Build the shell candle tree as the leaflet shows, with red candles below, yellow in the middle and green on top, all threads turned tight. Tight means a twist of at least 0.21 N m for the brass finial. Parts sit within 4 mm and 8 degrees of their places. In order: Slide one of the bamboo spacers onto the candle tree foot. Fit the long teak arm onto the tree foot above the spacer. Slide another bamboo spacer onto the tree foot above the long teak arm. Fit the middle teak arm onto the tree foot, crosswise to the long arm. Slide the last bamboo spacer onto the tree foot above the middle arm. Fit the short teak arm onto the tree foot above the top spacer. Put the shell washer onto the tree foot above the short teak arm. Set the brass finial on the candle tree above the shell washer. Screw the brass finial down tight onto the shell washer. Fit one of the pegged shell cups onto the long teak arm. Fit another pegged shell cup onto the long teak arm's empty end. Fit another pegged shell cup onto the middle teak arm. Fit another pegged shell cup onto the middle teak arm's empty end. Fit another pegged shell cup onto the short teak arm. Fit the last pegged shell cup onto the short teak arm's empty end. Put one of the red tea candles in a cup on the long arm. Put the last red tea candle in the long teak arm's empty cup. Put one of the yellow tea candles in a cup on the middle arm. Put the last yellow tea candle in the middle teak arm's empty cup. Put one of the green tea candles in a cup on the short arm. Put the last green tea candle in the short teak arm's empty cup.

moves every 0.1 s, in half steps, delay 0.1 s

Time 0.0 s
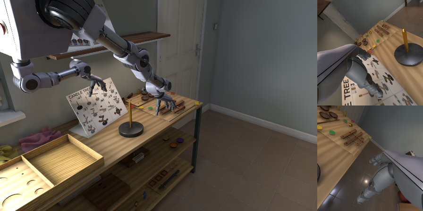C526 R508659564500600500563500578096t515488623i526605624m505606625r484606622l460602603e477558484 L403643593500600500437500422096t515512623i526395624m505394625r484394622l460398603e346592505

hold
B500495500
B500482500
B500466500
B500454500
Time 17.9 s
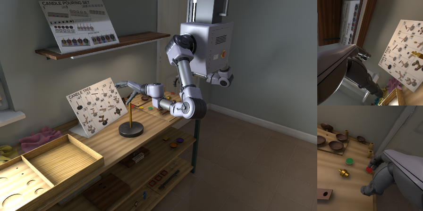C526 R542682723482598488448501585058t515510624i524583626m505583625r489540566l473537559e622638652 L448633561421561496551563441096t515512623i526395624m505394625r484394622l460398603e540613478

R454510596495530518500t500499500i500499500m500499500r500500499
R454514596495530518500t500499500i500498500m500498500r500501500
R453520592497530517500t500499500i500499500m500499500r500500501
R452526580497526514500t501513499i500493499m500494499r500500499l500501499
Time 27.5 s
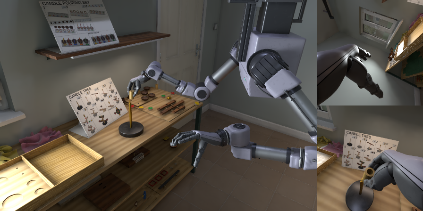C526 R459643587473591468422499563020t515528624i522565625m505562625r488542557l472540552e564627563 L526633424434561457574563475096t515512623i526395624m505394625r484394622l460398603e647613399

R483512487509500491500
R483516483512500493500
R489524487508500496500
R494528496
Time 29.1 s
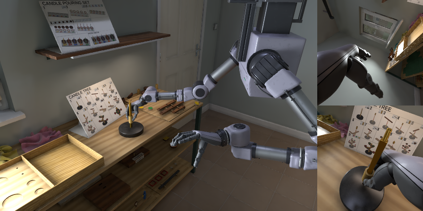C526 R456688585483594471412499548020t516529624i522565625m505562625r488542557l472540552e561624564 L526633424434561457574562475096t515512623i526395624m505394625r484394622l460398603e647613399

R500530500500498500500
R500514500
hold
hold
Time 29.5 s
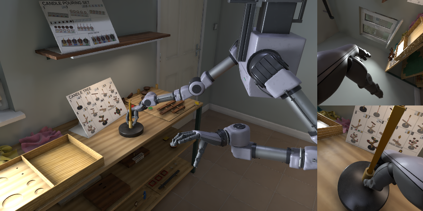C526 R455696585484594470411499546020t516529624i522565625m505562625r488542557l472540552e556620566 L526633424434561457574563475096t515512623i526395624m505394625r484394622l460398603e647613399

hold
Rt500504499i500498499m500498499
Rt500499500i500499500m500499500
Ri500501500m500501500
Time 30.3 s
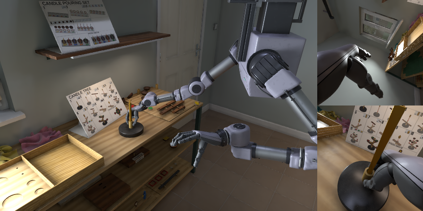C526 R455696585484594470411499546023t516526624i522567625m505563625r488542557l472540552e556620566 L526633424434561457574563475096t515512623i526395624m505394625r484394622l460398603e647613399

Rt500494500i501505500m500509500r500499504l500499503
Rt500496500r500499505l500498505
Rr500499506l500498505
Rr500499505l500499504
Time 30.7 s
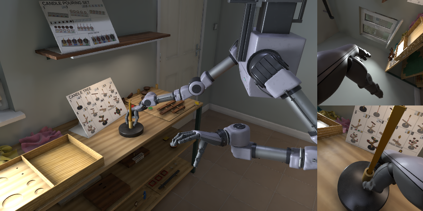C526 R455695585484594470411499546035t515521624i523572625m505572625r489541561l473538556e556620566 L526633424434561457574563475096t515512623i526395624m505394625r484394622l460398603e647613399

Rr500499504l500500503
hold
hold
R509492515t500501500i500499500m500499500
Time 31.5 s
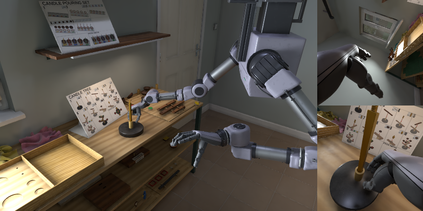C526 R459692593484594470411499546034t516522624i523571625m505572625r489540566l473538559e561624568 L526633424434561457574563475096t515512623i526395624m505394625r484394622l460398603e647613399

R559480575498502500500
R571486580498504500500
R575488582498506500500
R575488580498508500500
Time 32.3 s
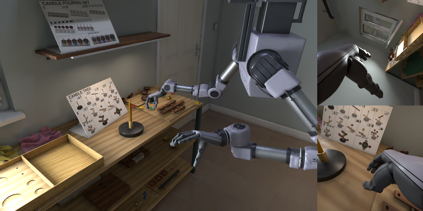C526 R489686626480593470415499552034t516522624i523571625m505572625r489540566l473538559e591635591 L526633424434561457574562475096t515512623i526395624m505394625r484394622l460398603e647613399

R579494579498506500500
R579496577498506500500
R579498579498508500500
R579500577498508502500
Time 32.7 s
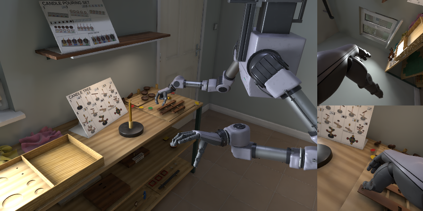C526 R506684643479593470418500557034t516522624i523571625m505572625r489540566l473538559e607631605 L526633424434561457574563475096t515512623i526395624m505394625r484394622l460398603e647613399

R579500577498506502500
R581504579498506500500
R581508579498506500500
R575514572498506500500
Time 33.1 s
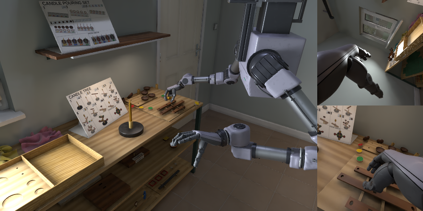C526 R523685660477592469420500561034t516522624i523571625m505572625r489540566l473538559e621622618 L526633424433561457574563475096t515512623i526395624m505394625r484394622l460398603e647613399

R566518562500506500500
R547524543
R525526522
R508518506
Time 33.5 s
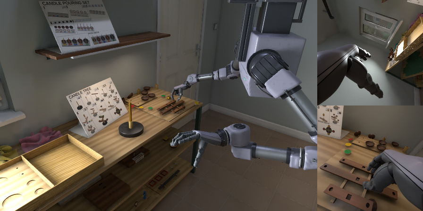C526 R535689672475592470422500563034t516522624i523571625m505571625r489540566l473538559e626615624 L526633424434561457574562475096t515512623i526395624m505394625r484394622l460398603e647613399

hold
hold
hold
R491512491
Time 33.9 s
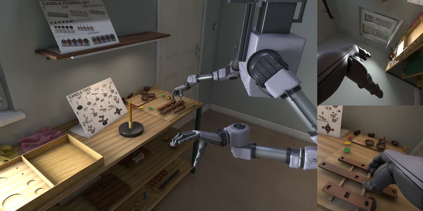C526 R536691672476592470422500563034t516522624i523571625m505571625r489540566l473538559e625615623 L526633424434561457574563475096t515512623i526395624m505394625r484394622l460398603e647613399

R483524479498500500500
R478536473
R478542475
R483540481
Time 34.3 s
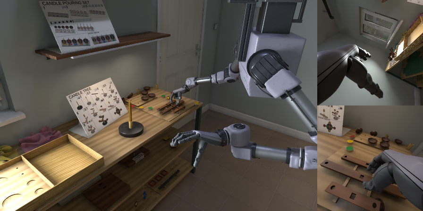C526 R533697668476592469422501563034t516522624i523571625m505571625r489540566l473538559e622619620 L526633424434561457574563475096t515512623i526395624m505394625r484394622l460398603e647613399

R489530487
R496516494
hold
hold
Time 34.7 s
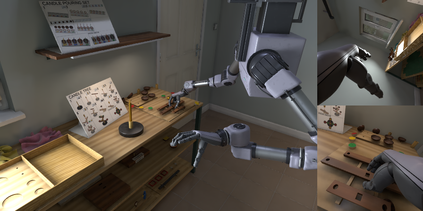C526 R531702665475592469422500563034t516522624i523571625m505571625r489540566l473538559e617623616 L526633424434561457574563475096t515512623i526395624m505394625r484394622l460398603e647613399

hold
Rt499501500i500498500m500498500
Rt499504500i500495500m500495500
Rt500504500m500495500
Rt500504500i500495500m500495500
Rt500504500i500495500m500495500
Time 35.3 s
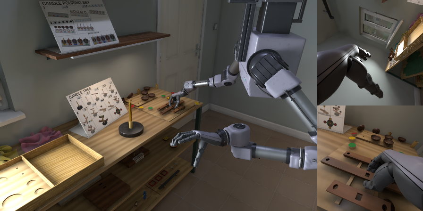C526 R531702665476592469422500563027t515525624i522567625m505567625r489540566l473538559e617623616 L526633424434561457574563475096t515512623i526395624m505394625r484394622l460398603e647613399

Rt500504500i500495500m500495500
Rt500505499i500497499m500497499
Rt502518495i499492497m500493496r500501498l500500498
Rt503529489i499487495m500488494r500500497
Rt504532487i499485494m500486493l500500497
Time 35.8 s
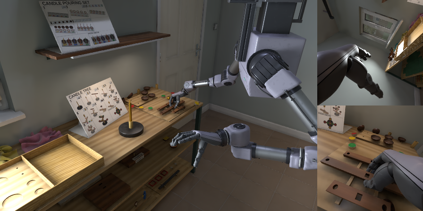C526 R531702665476592469422500563022t515527624i522564625m505564625r489540565l473538559e617623616 L526633424434561457574563475096t515512623i526395624m505394625r484394622l460398603e647613399

R500498502i499484494m500485493r500500497
R500486502r500500497l500500498
R500472500l500500498
R497454490r500500497l500500498
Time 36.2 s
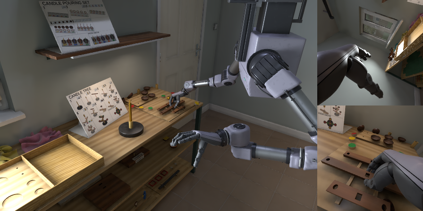C526 R531701665476592469422501563020t515529624i522564625m505564625r489540561l473538556e618623616 L526633424434561457574563475096t515512623i526395624m505394625r484394622l460398603e647613399

R494438474
R487436447r500501497l500501498
R477438423500498500500
R468440408
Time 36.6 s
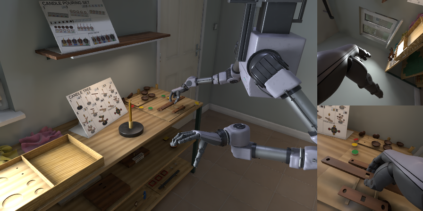C526 R529689660476592470422500563020t515529624i522564625m505564625r489540558l473538554e627620619 L526633424434561457574563475096t515512623i526395624m505394625r484394622l460398603e647613399

R462442408r500501499l500501498
R459446412
R455448413498498500500
R449450413r500501499l500501499
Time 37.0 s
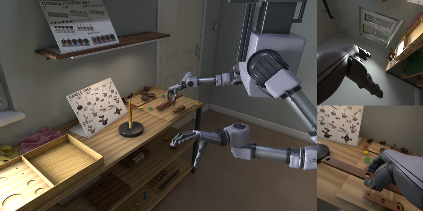C526 R522677640476592470422500563020t515529624i522564625m505564625r488542557l472539551e631623615 L526633424434561457574562475096t515512623i526395624m505394625r484394622l460398603e647613399

R443450415
R439452420
R435452420498498500500
R431454424
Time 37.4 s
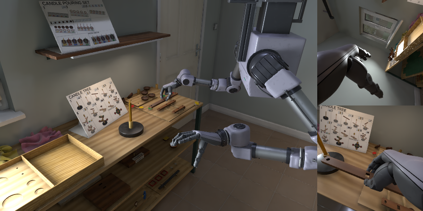C526 R510666622476592469422500562020t515529624i522564625m505564625r488543556l472540551e621633603 L526633424434561457574563475096t515512623i526395624m505394625r484394622l460398603e647613400

R427454426
R426458430500498500500
R420458433
R414460437
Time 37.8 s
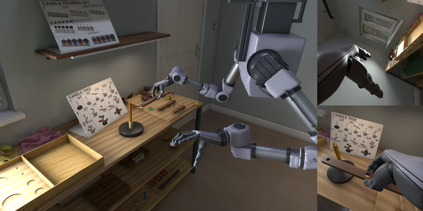C526 R495656606476592468421501561020t515529624i522564625m505564625r488543556l472540551e600640584 L526633424434561457574563475096t515512623i526395624m505394625r484394622l460398603e647613400

R412462441
R409466445500498500500
R407470450
R407478458
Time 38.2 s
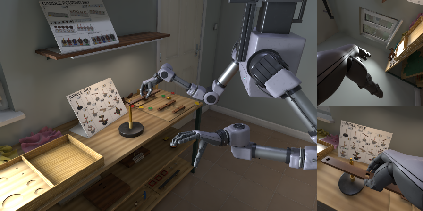C526 R476648593477592468421501561020t515529624i522564625m505564625r488543556l472540551e578635569 L526633424434561457574563475096t515512623i526395624m505394625r484394622l460398603e647613400

R412486463
R434500476
R461510488
R484512497
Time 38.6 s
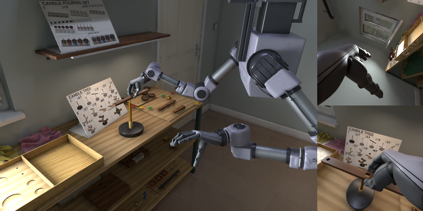C526 R458645585477592468420501560020t515529624i522564625m505564625r488543556l472540551e563626562 L526633424433561457574563475096t515512623i526395624m505394625r484394622l460398603e647613400

hold
hold
hold
R500510502500500502500
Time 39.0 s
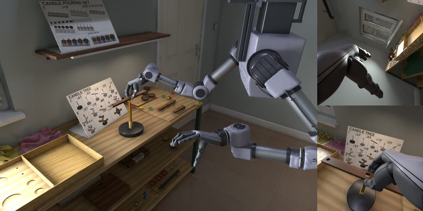C526 R456647585477592468420501560020t515529624i522564625m505564625r488543556l472540551e561625561 L526633424434561457574563475096t515512623i526395624m505394625r484394622l460398603e647613399

R500520504500498502500
R500526504500498502500
R500524502500498502500
R500522502
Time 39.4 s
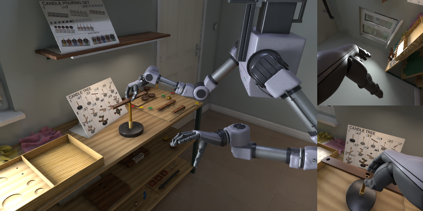C526 R456651585476592468420500560020t515529624i522564625m505564625r488543556l472540551e562626562 L526633424434561457574563475096t515512623i526395624m505394625r484394622l460398603e647613399

R500520502
R500514502
R500512500
hold
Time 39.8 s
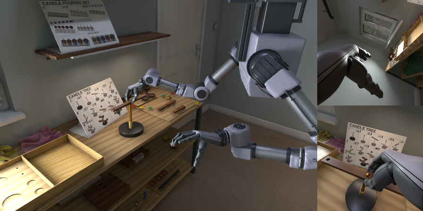C526 R456654586476592468419500559020t515529624i522564625m505564625r488543556l472540551e564627562 L526633424434561457574563475096t515512623i526395624m505394625r484394622l460398603e647613399

R500502500
hold
hold
R500514500
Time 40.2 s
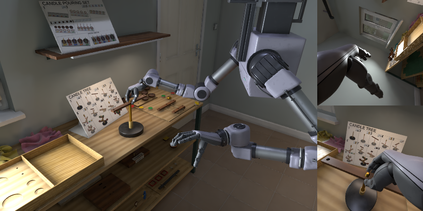C526 R456655586476592468419500559020t515529624i522564625m505564625r488543556l472540551e564627562 L526633424434561457574563475096t515512623i526395624m505394625r484394622l460398603e647613399

R500532500
R500554500500498500500
R500572500
R500584500
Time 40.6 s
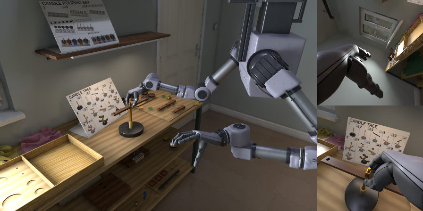C526 R456664585476592468419500558020t515529624i522564625m505564625r488543556l472540551e564627562 L526633424434561457574563475096t515512623i526395624m505394625r484394622l460398603e647613399

R500586500
R500578502500498502500
R502568502
R500550500
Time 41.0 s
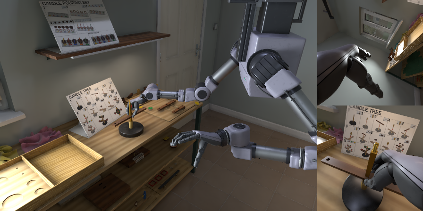C526 R456681586476591467418500558020t515529624i522564625m505564625r488543556l472540551e565627563 L526633424434561457574563475096t515512623i526395624m505394625r484394622l460398603e647613399

R500530500502500500500
R500512500
hold
hold
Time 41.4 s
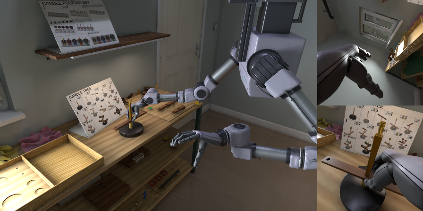C526 R456687586476592468418499557020t515529624i522564625m505564625r488543556l472540551e563626564 L526633424434561457574563475096t515512623i526395624m505394625r484394622l460398603e647613399

hold
R500500500t501516495i499491497m500492497
Rt501500500i500499500m500499500
Rt500499500i500501500m500501500
Ri500501500
Rt500501500i500501500m500501500
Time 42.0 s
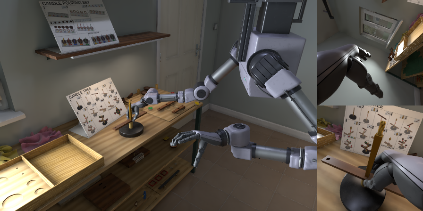C526 R456687586476592468418499557024t515526624i522565625m505565625r488543556l472540551e563626564 L526633424434561457574563475096t515512623i526395624m505394625r484394622l460398603e647613399

Rt500500499i500501500m500501500
Rt500496500i500505500m500505500r500500501
Rt500494500i501506500m500506500r500498505l500499504
Rt500496500i500504500m500504500r500499505l501497505
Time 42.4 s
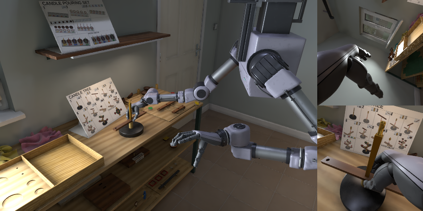C526 R456687586476592468418499557029t515525624i522569625m505568625r488543556l472540551e563626563 L526633424434561457574563475096t515512623i526395624m505394625r484394622l460398603e647613399

Rr500499505l501498506
Rr500499505l500499505
Rt500501500r500499505
Rl500500502
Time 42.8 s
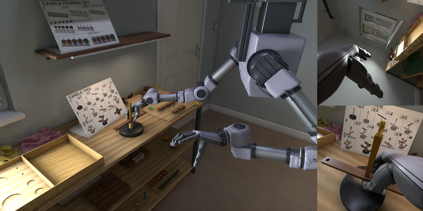C526 R456687586476592468418499557034t515522624i523571625m505571625r489540563l473538558e563626563 L526633424434561457574563475096t515512623i526395624m505394625r484394622l460398603e647613399

Rr500500502l500500501
hold
R504492506t500496500i500504500m500504500
R511480515
R518466529
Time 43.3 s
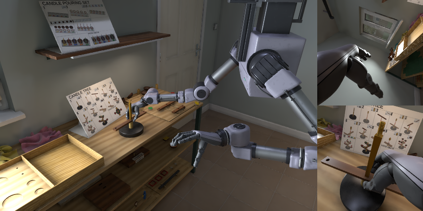C526 R456687586476592468418499557035t515522624i523572625m505572625r489540566l473538559e564627564 L526633424434561457574563475096t515512623i526395624m505394625r484394622l460398603e647613399

R524456537
R537454548498502500500
R550460561498506500500
R563468574500512500500
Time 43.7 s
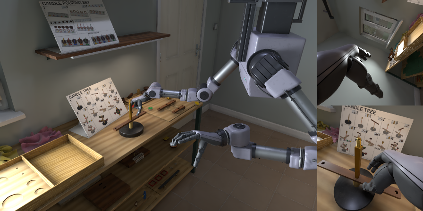C526 R461678593476591468419499558041t515519624i523575625m505575625r489540566l473538559e570631568 L526633424434561457574563475096t515512623i526395624m505394625r484394622l460398603e647613399

R569480580500520498500
R571490580498524498500
R573496580498526500500
R573500580500526500500
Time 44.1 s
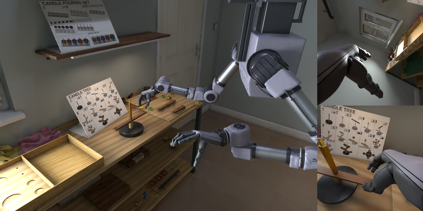C526 R476673610472591471427500569041t515519624i523575625m505575625r489540566l473538559e583636578 L526633424434561457574563475096t515512623i526395624m505394625r484394622l460398603e647613399

R575502580500526500500
R575504580500526500500
R575508580500528500500
R575510580500528500500
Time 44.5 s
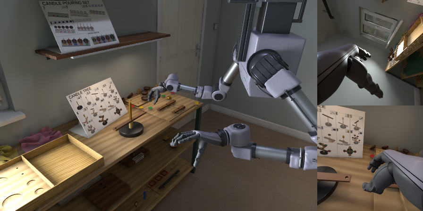C526 R492673628467591477442500582041t515519624i523575625m505575625r489540566l473538559e598638588 L526633424434561457574563475096t515512623i526395624m505394625r484394622l460398603e647613399

R575510580500526500500
R575512580500526500500
R575512580500528500500
R575514578500528500500
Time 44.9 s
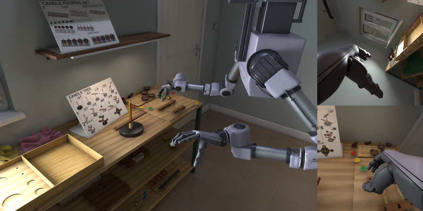C526 R508675645462591484460500591041t515519624i523575625m505575625r489540566l473538559e613635600 L526633424434561457574563475096t515512623i526395624m505394625r484394622l460398603e647613399

R575516578500526500500
R575516580500526500500
R575516580500528500500
R575516578500528502500
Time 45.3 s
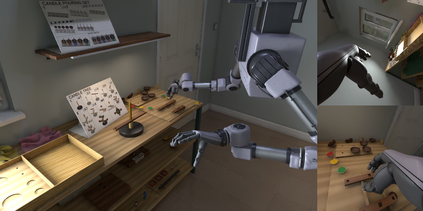C526 R524679662460591491479500598041t515519624i523575625m505575625r489540566l473538559e624628609 L526633424434561457574562475096t515512623i526395624m505394625r484394622l460398603e647613399

R573518576500528500500
R573518578500526500500
R573518576502526500500
R575520578502528500500
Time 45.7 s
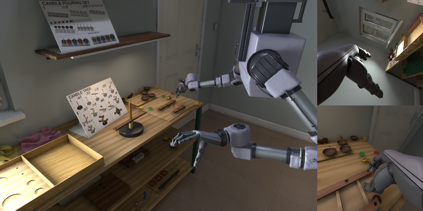C526 R539682679458591499499501600041t515519624i523575625m505575625r489540566l473538559e631622616 L526633424434561457574563475096t515512623i526395624m505394625r484394622l460398603e647613399

R573520574500526500500
R573520576500524500500
R571518574500520500500
R560516564500514500500
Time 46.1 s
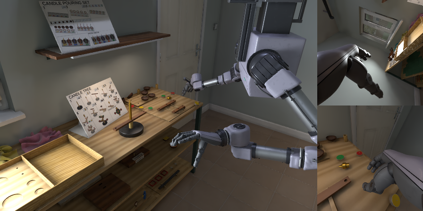C526 R555687696458591507518501598041t515519624i523575625m505575625r489540566l473538559e633617620 L526633424434561457574563475096t515512623i526395624m505394625r484394622l460398603e647613399

R545512547
R528508528502502500500
R511504511
hold
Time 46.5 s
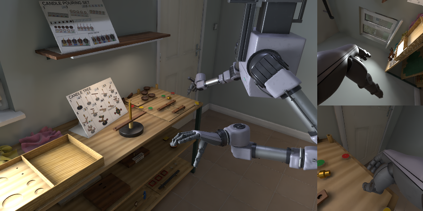C526 R566689707458590510524501597041t515519624i523575625m505575625r489540566l473538559e632616622 L526633424434561457574563475096t515512623i526395624m505394625r484394622l460398603e647613399

hold
R500500500
B501497501
B502490504
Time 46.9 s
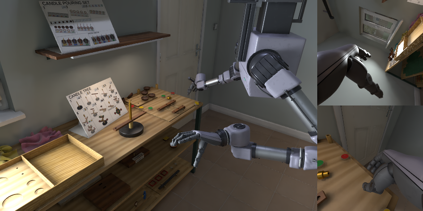C526 R566690707459590510524500597041t515519624i523575625m505575625r489540566l473538559e632616622 L526633424434561457574563475096t515512623i526395624m505394625r484394622l460398603e647613399

B503479509
B504468514
B506458519
B508450522
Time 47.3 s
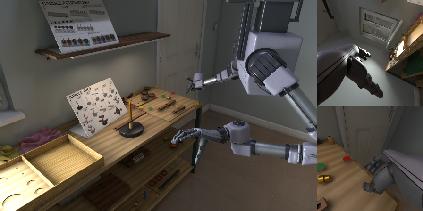C526 R561690714458590509522500598041t515519624i523575625m505575625r489540566l473538559e629616630 L528633430435561455574562476096t515512623i526395624m505394625r484394622l460398603e649613408

B510443526
B510439527
B511435529
B511433530
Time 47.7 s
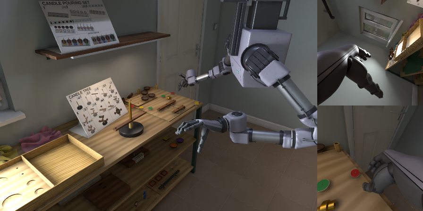C526 R545690733458590506515500599041t515519624i523575625m505575625r489540566l473538559e619616654 L533633447438561451576563482096t515512623i526395624m505394625r484394622l460398603e656613434

B511434530
B511436529
B510441527
B509447524
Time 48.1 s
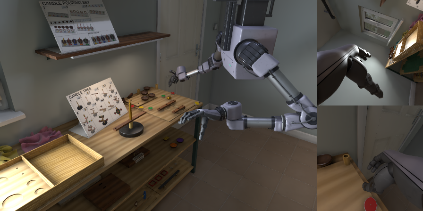C526 R524689755457590503506500600041t515519624i523575625m505575625r489540566l473538559e605616682 L538633469443561446577563489096t515512623i526395624m505394625r484394622l460398603e661613467

B507455520
B506463517
B504473513
B502485507
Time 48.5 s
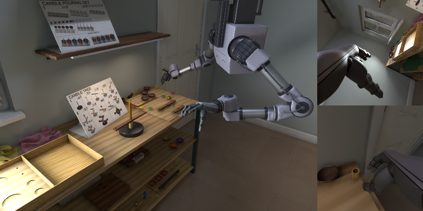C526 R508689769457590500499500600041t515519624i523575625m505575625r489540566l473538559e593616702 L540633485446561442578563494096t515512623i526395624m505394625r484394622l460398603e663613490

hold
hold
hold
hold
